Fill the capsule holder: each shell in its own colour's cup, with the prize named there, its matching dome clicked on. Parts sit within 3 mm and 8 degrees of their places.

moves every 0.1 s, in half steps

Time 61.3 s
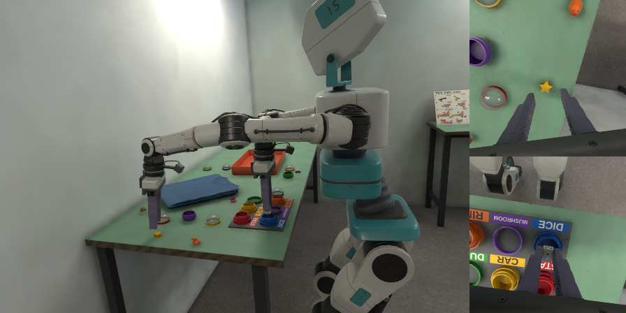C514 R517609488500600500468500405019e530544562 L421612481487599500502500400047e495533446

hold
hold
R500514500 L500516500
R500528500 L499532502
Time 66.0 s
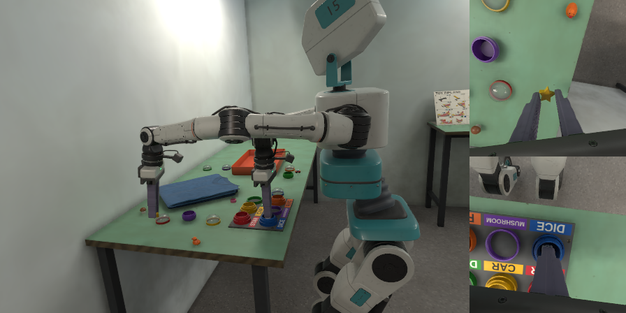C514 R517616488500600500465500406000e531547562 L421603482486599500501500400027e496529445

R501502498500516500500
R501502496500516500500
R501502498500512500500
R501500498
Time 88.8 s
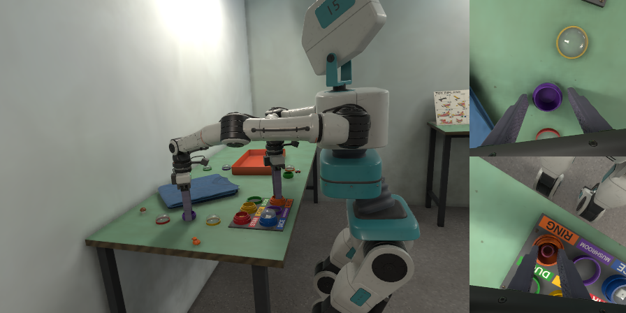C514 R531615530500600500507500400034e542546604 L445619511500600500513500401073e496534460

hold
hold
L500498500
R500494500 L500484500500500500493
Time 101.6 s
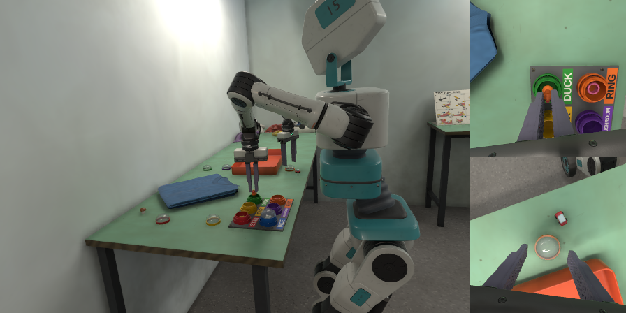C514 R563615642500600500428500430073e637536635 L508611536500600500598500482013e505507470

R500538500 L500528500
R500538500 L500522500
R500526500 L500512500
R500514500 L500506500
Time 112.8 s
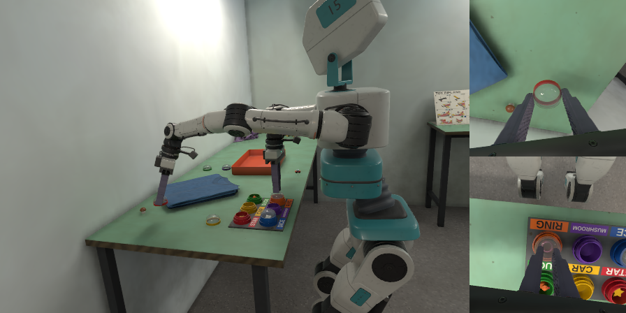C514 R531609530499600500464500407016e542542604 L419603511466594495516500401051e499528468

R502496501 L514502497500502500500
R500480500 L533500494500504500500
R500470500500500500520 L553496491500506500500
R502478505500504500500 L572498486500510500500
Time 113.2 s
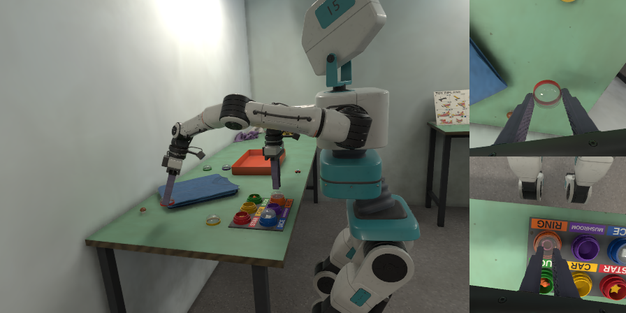C514 R531605530500600500464500407016e541541604 L427603509465594496513500401051e498521459

R502494512500510500500 L586502485499512497500
R504500523500518500500 L595504484499512497500
R508500533500526500500 L598502486499512497500e508482432
R510500540500532500500 L599502484499512497500
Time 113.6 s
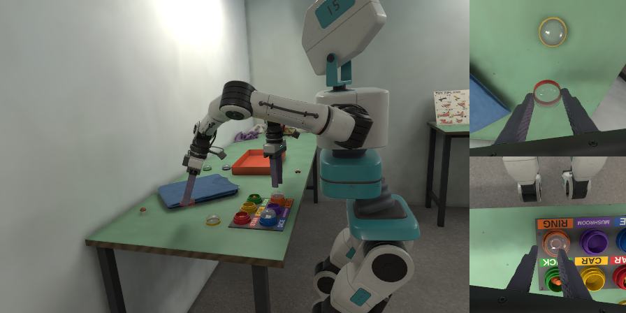C514 R532605535500600500452500412036e544540609 L445603506465594498505500400051e499513444

R508500544500536500500 L595502482499512497500
R509500547500538500500 L597502485499514497500
R511500548500538500500 L597502485499514497500
R511502548500538500500 L597502485499512497500
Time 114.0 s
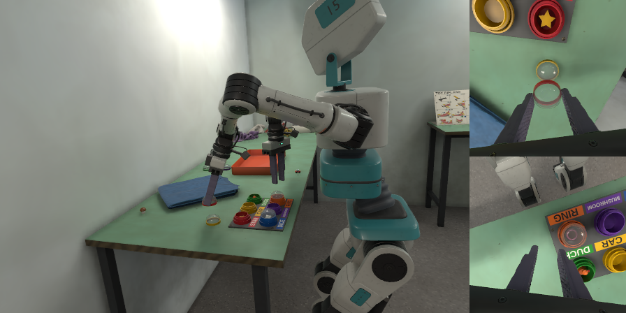C514 R535605546500600499427499432036e552540618 L468603501465594502494500400051e502508433

R511502548501538498500 L595504484501512498500e516480470
R511500548501538498500 L593508483501512498500
R512500546502538501500 L588516484499512497500
R512500546502538501500 L572524488498510499500
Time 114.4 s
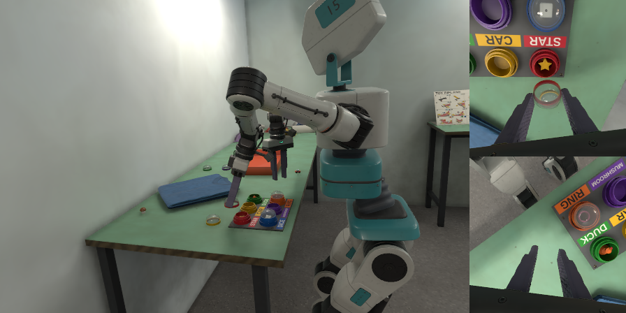C514 R538605556500600500410500456036e562540626 L487605497466594506485500401051e505506428

R512502546500538500500 L553528491498508499500
R514502546501536498500 L532526496
R514500546501536498500 L514520497
R514500546500538500500 L504512500
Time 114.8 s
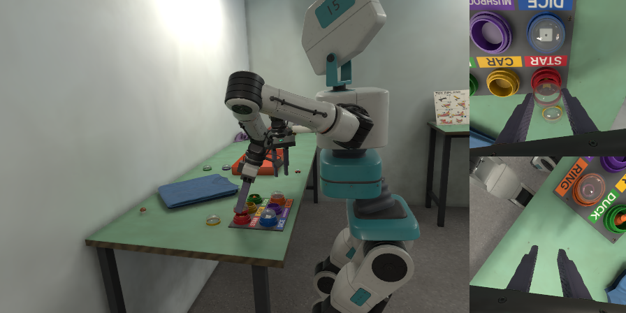C514 R541605565500600500402500479036e573540633 L493610496466594506482500402051e504508429

R514500546500538500500
R514500546500538500500
R514500545500538500500
R516500545503538499500
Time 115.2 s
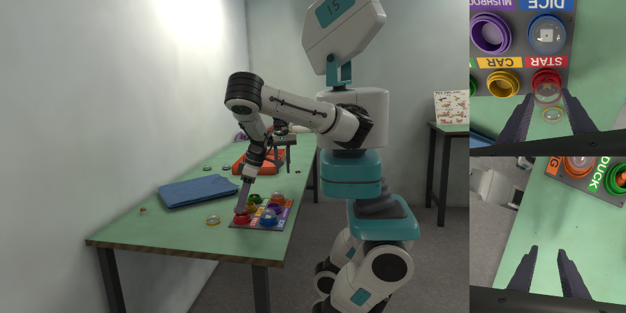C514 R544605576500600499401500512036e586540638 L493610496466594506482500402051e504508429

R516500545503538499500
R516500545500536500500
R517500543500536500500
R519502544500538500500
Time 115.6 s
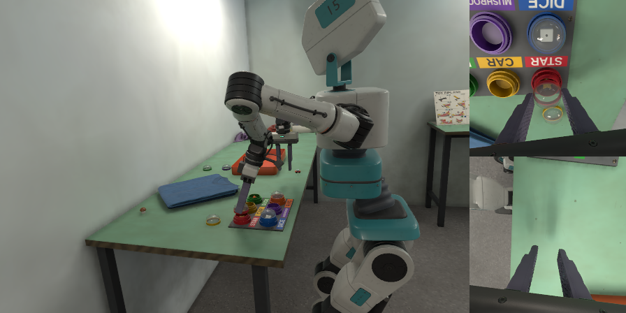C514 R548605586500600500408500539036e598540640 L493610496466594506482500402051e504508429

R519502544500538500500
R519500544500538500500
R519500544501538498500
R519500544501538498500
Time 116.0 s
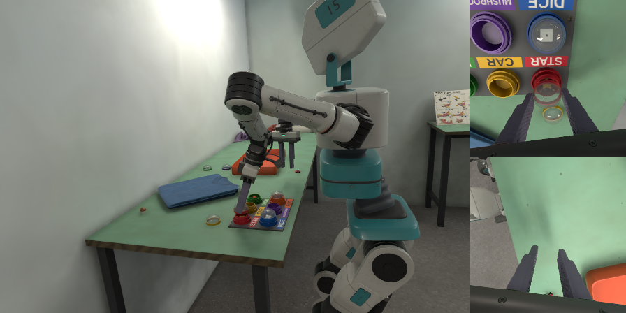C514 R553605595500600499423501564036e611539641 L493610496466594506482500402051e504508429

R520500542502538501500
R522500543502536501500
R522500543500536500500
R522500543500538500500
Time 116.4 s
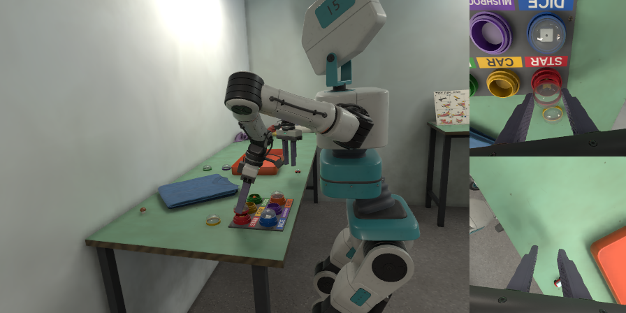C514 R558605605500600500445500583036e624538639 L493610496466594506482500402051e504508429

R522500543500538500500
R522500543501538498500
R522500543501538498500
R522504543500538500500e541500488
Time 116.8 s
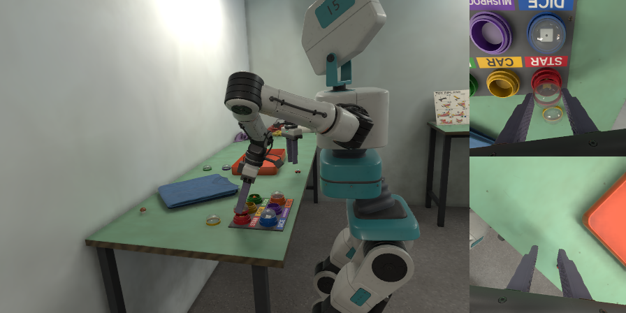C514 R563605614500600499471501596036e633536637 L493610496466594506482500402051e504508429

R522506543500538500500e542502487
R523508544502538501500e538502487
R524512542502536501500
R522518537500534500500
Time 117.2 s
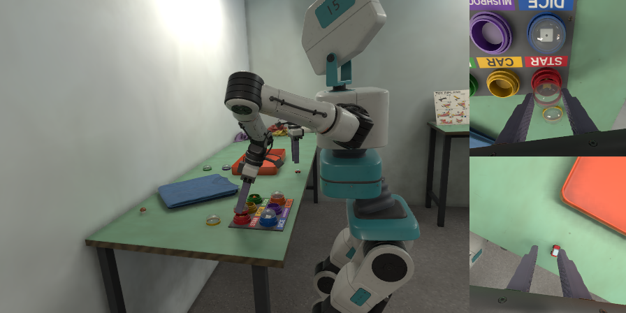C514 R568607623500600500499500600036e642536633 L493610496466594506482500402051e504508429

R519524533501530498500
R512524524500520500500
R507522514500510500500
hold
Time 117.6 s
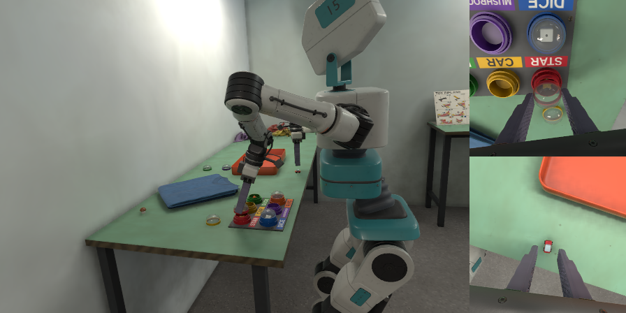C514 R571612627500600499512501599036e645536631 L493610496466594506482500402051e504508429

R500504500
R498500499502500501500
hold
hold
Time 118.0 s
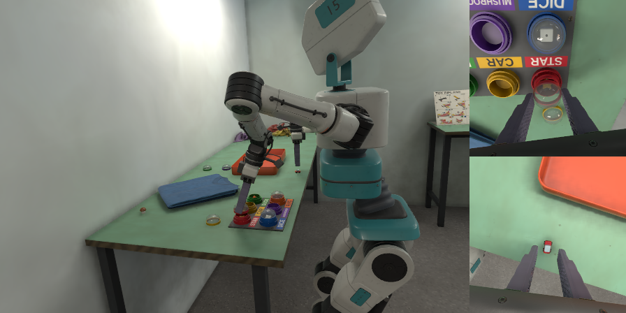C514 R571612627500600500512500599036e645536631 L493610496466594506482500402051e504508429

R500512500500502500500 L501506498
R501524498 L499514497e495516496
R501528498 L501516498e492526493
R500526500 L500514500e492524493
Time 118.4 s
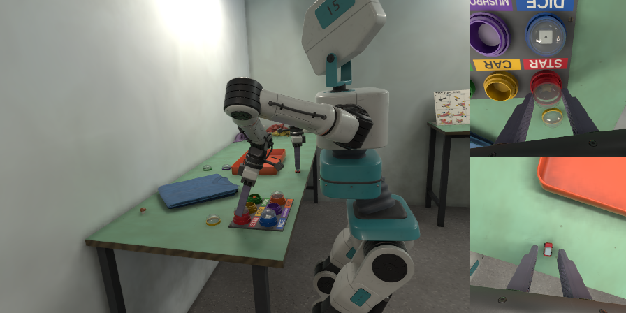C514 R571617627500600500513500599036e645536632 L493613496466594506482500402051e503511428

R500520500 L499510502
R500512500 L500508500
R499506502
hold
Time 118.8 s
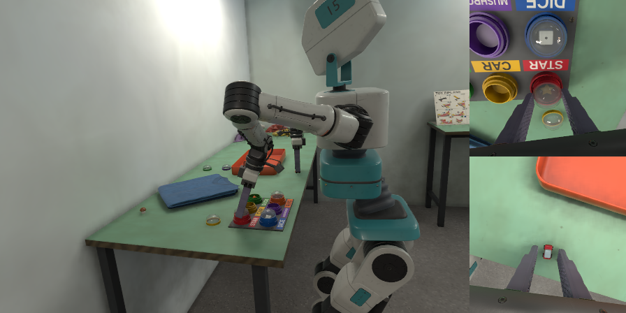C514 R571620627500600500513500599036e644536632 L493614496466594506482500402051e502513428

R500500500
R500500500500500500473
hold
hold
hold
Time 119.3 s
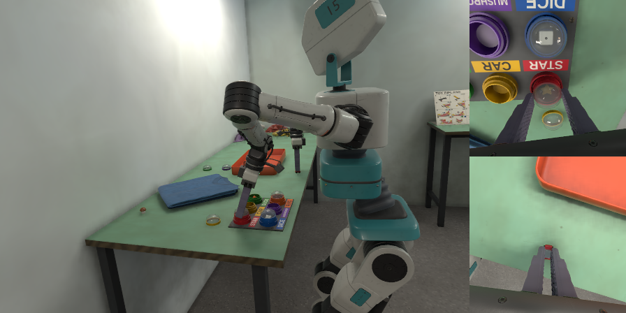C514 R571620627500600500513500599011e644536632 L493614496466594506482500402051e502513428

hold
hold
R500496500500500500497
R500484500
R500466500
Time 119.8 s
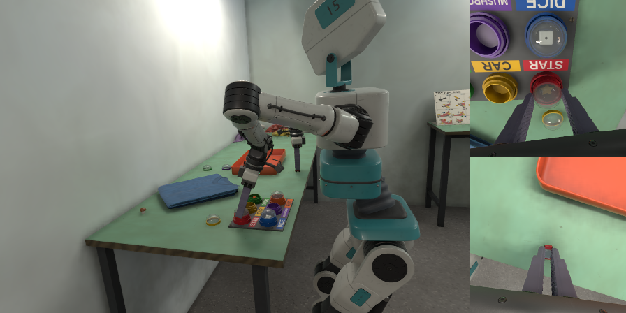C514 R570618627500600500513500599011e644536632 L493614496466594506482500402051e502513428

R502442501
R501424498
R501432498
R500456500
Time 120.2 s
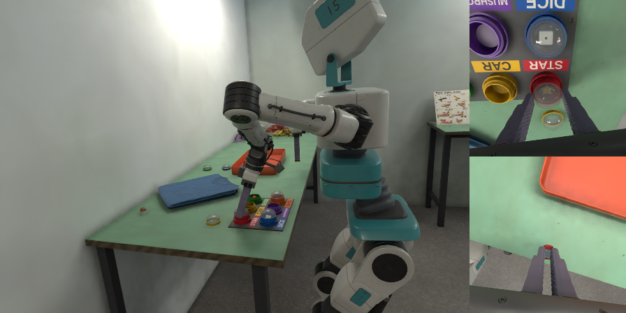C514 R571603627500600500513500599011e646536631 L493614496466594506482500402051e502513428

R500480500
R500494500498500499500
hold
hold
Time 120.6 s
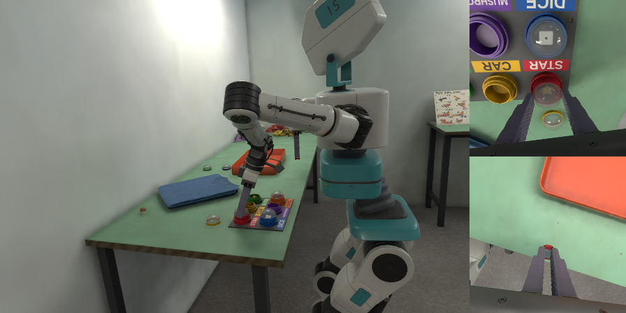C514 R571601627500600500513500599011e646536631 L493614496466594506482500402051e502513428

L500500500500500500510
L500500500500500500509
hold
hold
L500498500501500498500
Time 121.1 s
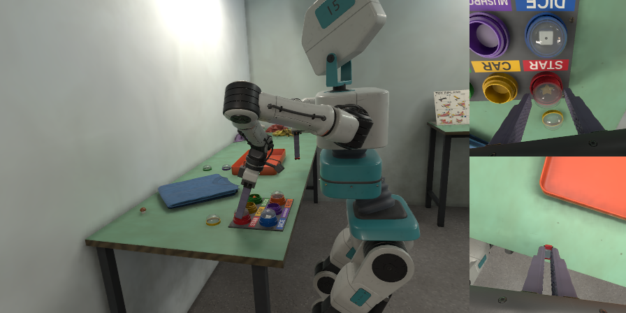C514 R571601627500600500513500599011e646536631 L493614496466594506482500402060e502513428

L501486498499500487500
L503474499496500477500
L504472501495500470500
L504478501495500470500
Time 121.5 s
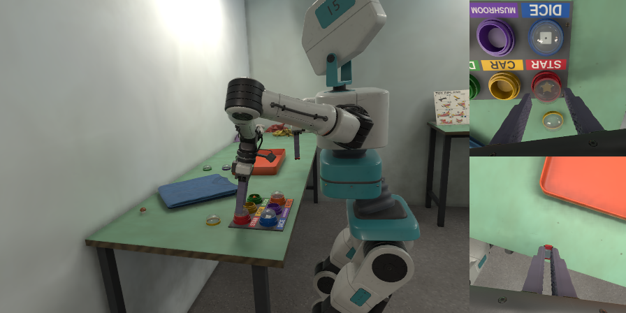C514 R571601627500600500513500599011e646536631 L494609496484599503482500402060e503511426

L503482499495500470500
L504486500497500471460
L504494501499500482460
L503502499498500495460
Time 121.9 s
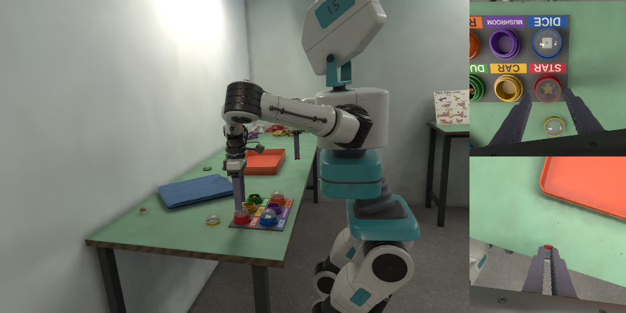C514 R571601627500600500513500599011e646536631 L494607496500600500482500402060e503513426

L501506498
L500508500500500500500
L500512500500500500477
L500512500500500500500
